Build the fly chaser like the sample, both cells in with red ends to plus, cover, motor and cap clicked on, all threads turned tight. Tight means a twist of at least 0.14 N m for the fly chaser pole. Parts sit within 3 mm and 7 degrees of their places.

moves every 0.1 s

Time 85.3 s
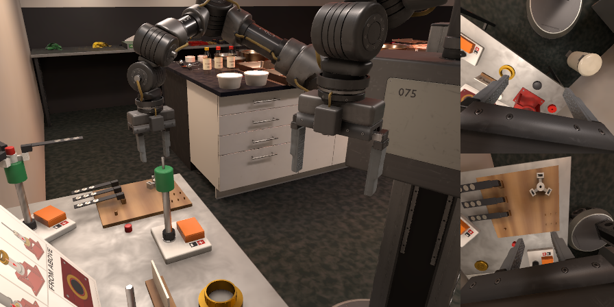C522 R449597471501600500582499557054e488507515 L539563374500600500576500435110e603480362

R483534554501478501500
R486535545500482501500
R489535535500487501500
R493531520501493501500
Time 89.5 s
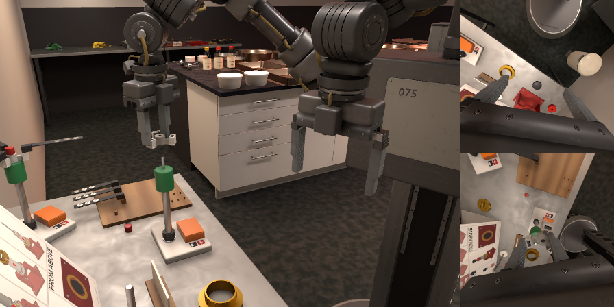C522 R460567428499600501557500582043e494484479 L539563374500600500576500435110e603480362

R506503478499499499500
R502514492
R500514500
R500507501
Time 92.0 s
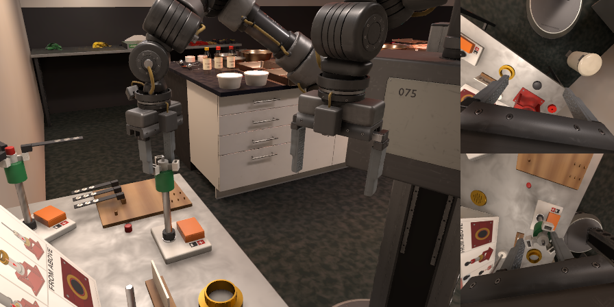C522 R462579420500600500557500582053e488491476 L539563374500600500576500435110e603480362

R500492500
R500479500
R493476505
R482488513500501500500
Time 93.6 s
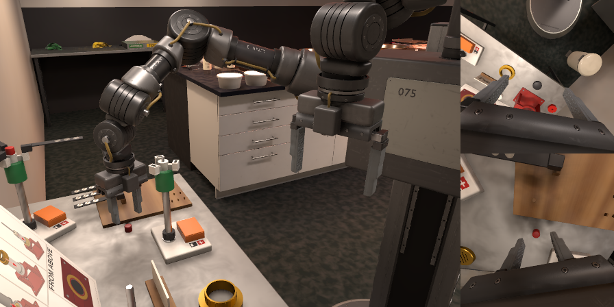C522 R436622438501600501565499576053e474519477 L538563374500600500576500435110e603480362

hold
hold
hold
R500509499500500500479
R499518498
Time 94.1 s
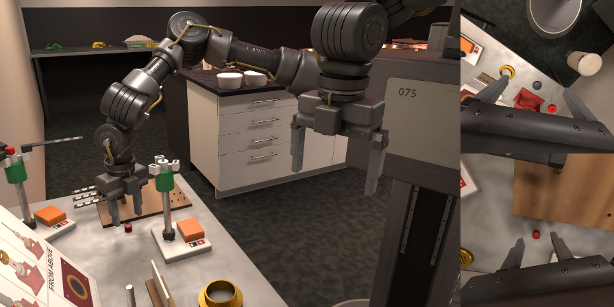C522 R436624438500600500565500576050e474520476 L539563374500600500576500435110e603480362

R499520498
R499514499
R500507500
hold
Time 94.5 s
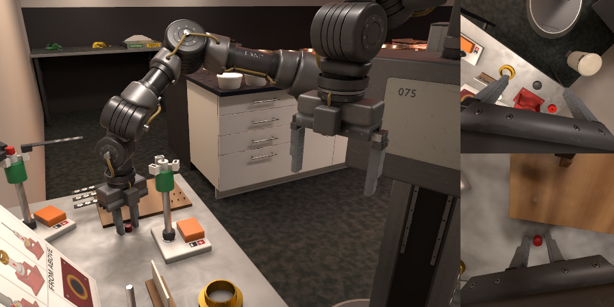C522 R436630437500600500565499576032e473524474 L538563374500600500576500435110e603480362

hold
hold
R500499500500500500468
hold
hold
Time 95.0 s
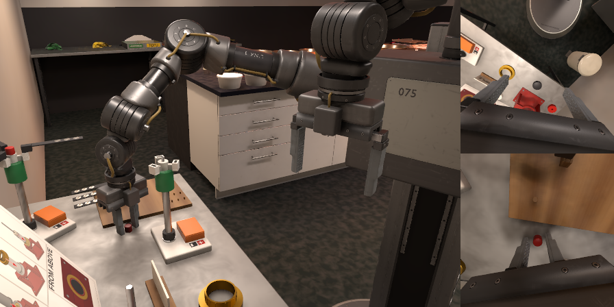C522 R436630437500600500565500576032e473524475 L539563374500600500576500435110e603480362

R501500500
hold
hold
R500497500
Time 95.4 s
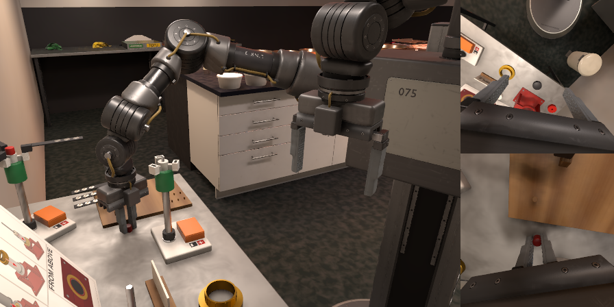C522 R436630437500600500565500576016e473524475 L539563374500600500576500435110e603480362

R500482500
R501465499500501500500
R503449498500502500500
R505441497500503500500
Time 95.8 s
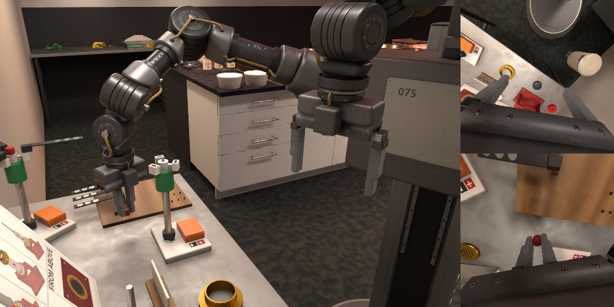C522 R437614437500600500567500574016e475517477 L539563374500600500576500435110e603480362

R509438496500503500500
R512439494500504500500
R517442492501504500500
R521442489501504500500
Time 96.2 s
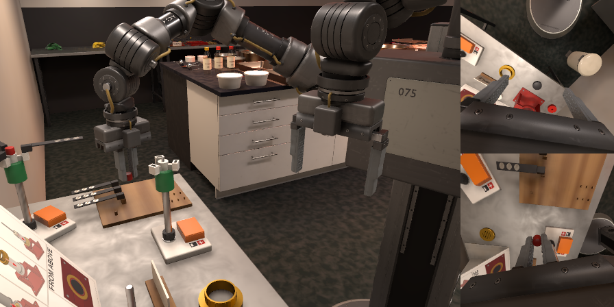C522 R442590434499600500571501571016e481502480 L539563374500600500576500435110e603480362

R527445486500504499500
R532448483500504499500
R536456482500503500500e517477498
R538464480500503500500
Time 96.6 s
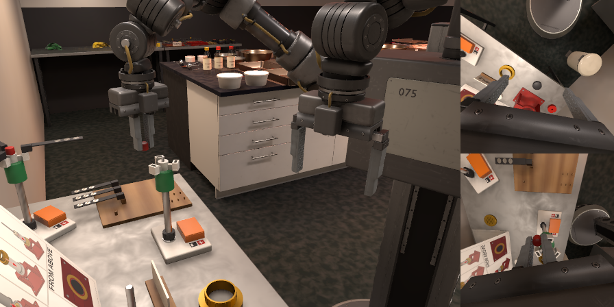C522 R455569427499600500574501567016e489490480 L539563374500600500576500435110e603480362

R534481483
R525497487501501499500
R513511493500501499500
R504516497
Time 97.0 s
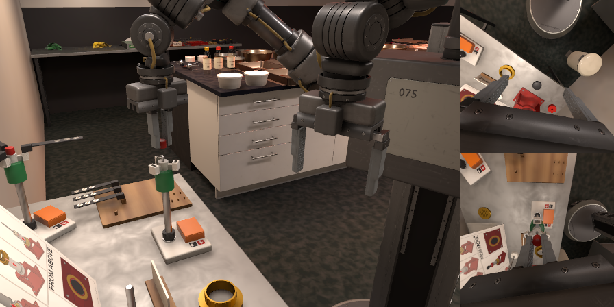C522 R464569423500600500576500565016e492487479 L539563374500600500576500435110e603481362

R500513500
R500506500
hold
hold
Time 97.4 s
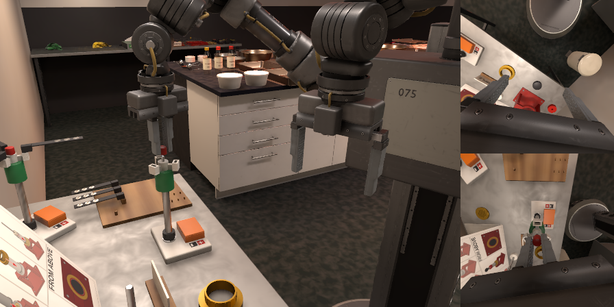C522 R464571423500600500576500565016e490489479 L539563374500600500576500435110e603481362

R500500500
hold
hold
hold
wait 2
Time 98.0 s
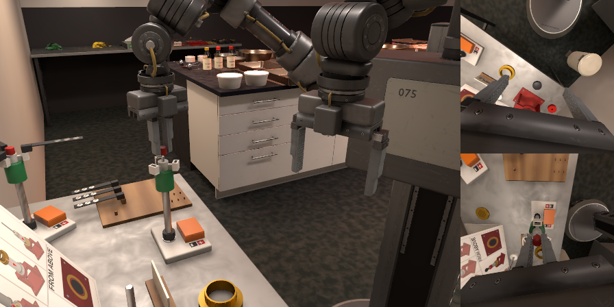C522 R464572423500600500576500565016e490489479 L539563374500600500576500435110e603481362

R500502500
R501505499
R501506499
R500506500
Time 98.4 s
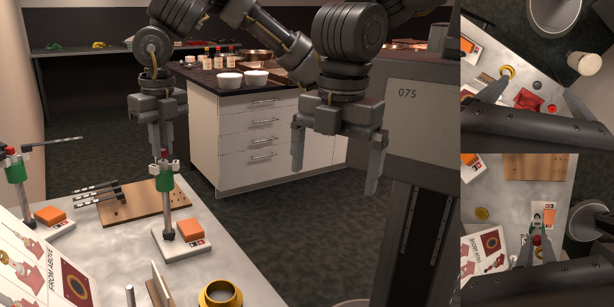C522 R464573422500600500576500565016e490490479 L539563374500600500576500435110e603481362

R500506500
R500507500
R500509500
R501510500
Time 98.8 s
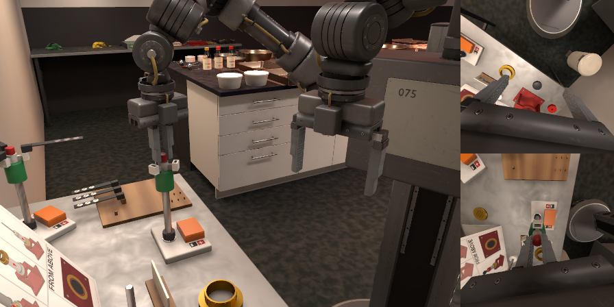C522 R464575422500600499576501565016e489491479 L539563374500600500576500435110e603480362

R501513500501500500500
R500516500
hold
hold
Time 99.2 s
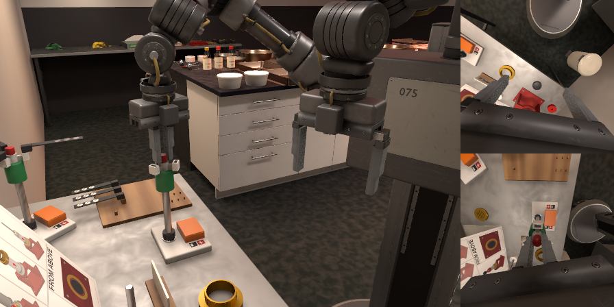C522 R464576422498600500576501565017e489491479 L539563374500600500576500435110e603481362

R500508500
R500502501
R501500500
R501498500
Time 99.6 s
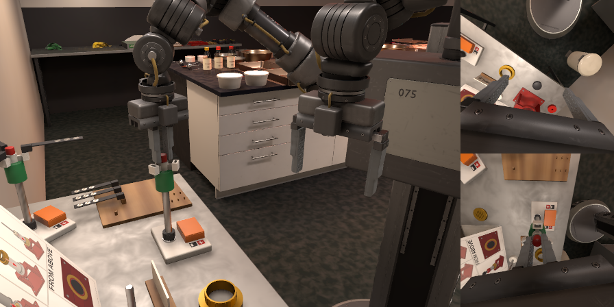C522 R464576422499600500576500565016e489491479 L539563374500600500576500435110e603481362

hold
hold
R501498500500500499510
hold
R501498500500500500500
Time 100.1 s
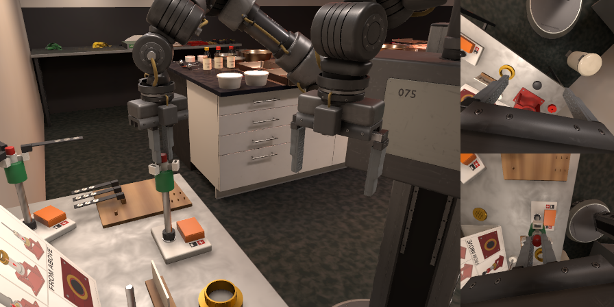C522 R464576422500600500576500565016e489491479 L538563374500600500576500435110e603481362

hold
R500497500
R499488501500499500500
R497481504500497500500
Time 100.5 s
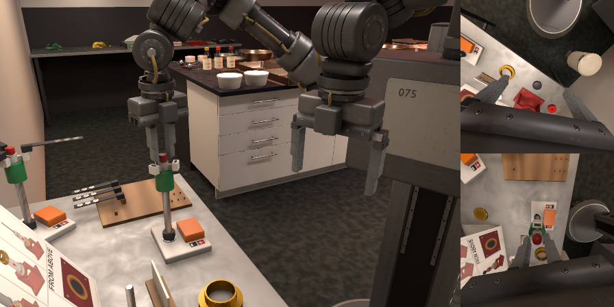C522 R464574423500600500575500566026e490490479 L539563374500600500576500435110e603481362

R489489515501492501500
R480505528502486501500
R471521538502477502500
R465530543502470503500e490517525
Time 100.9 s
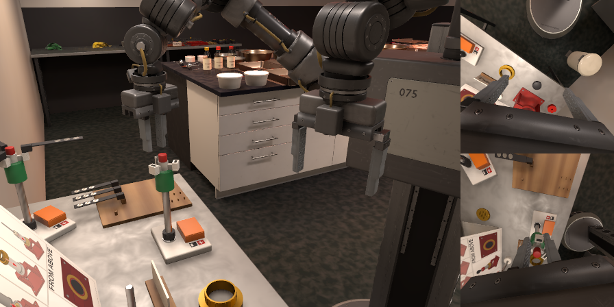C522 R457574432498600502561500579026e490490484 L539563374500600500576500435110e603481362

R465534544502464504500e489519527
R466534543502461506500e491520528
R467535541501460506500
R466537541501459506500
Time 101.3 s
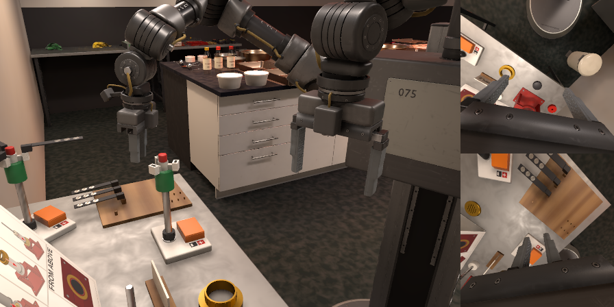C522 R443588450491600501512500599026e486498496 L539563374500600500576500435110e603481362

R466539539500462506500
R468540536499466505500
R473540529499473504500
R479538521499480504500
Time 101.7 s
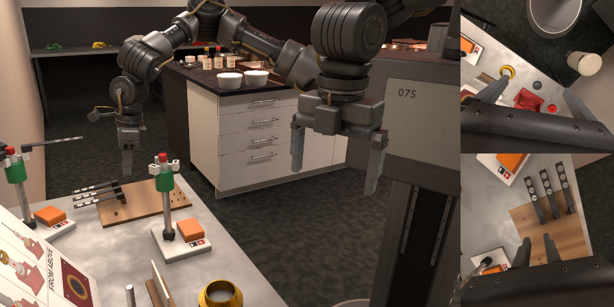C522 R430605465486599494464500593026e483509506 L538563374500600500576500435110e603481362

R487532510499489503500
R493524502
R498513498
R500505499
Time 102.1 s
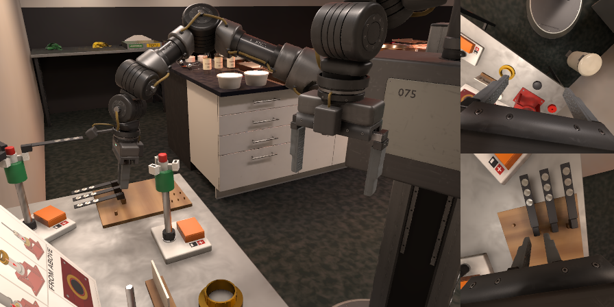C522 R426615468484598492455500589026e481516506 L538563374500600500576500435110e603481362

hold
hold
R500500500
R499502499
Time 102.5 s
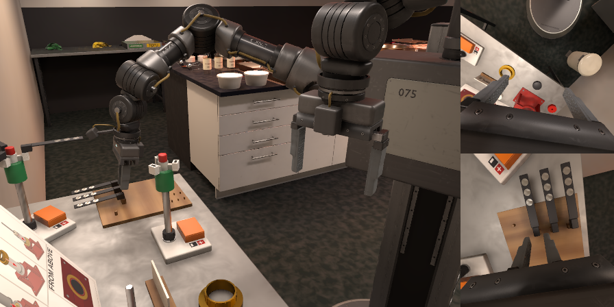C522 R426615468484598492456500590026e481516506 L539563374500600500576500435110e603481362

R497510498
R496517497
R496518498500500499500
R497514498
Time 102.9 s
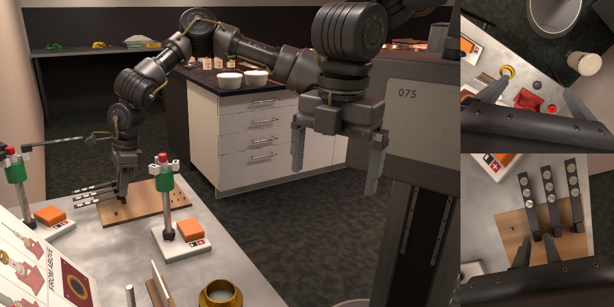C522 R424621467484598492456500590026e479519504 L539563374500600500576500435110e603481362

R499507499500500500500
hold
hold
hold
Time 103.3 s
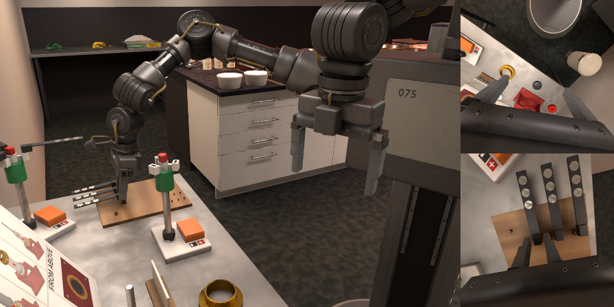C522 R424623467484598492456500590026e478520503 L539563374500600500576500435110e603481362

R500500500500500500474
hold
hold
hold
